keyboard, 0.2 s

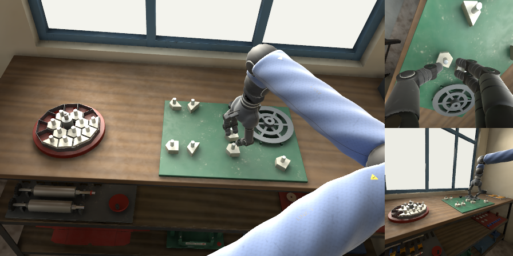R 218 887 770, -6 99 9, -45 -11 89, 27, tips 0 -25 177, 15 25 178, -15 24 178. Base. Camera 986, 6 74 67, 100 -7 0

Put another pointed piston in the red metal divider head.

> d4 f5
